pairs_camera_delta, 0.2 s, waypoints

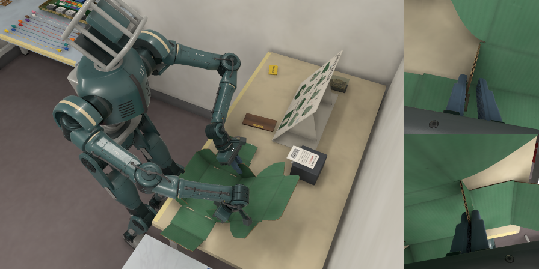R 57 294 1427, -32 45 84, -50 67 -55, 2. L 157 140 1569, 51 74 44, -49 67 -55, 16. Base. Camera 1361, -4 -64 -77

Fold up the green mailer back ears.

R: position x=-4 y=-2 z=+4 rotation rx=-2.8 ry=+3.5 rz=-2.8 grip=-2 | L: position x=-19 y=-12 z=+9 rotation rx=+2.1 ry=-2.6 rz=+2.1 grip=+10 | base forward=+0 left=+0 turn_left=+0.0
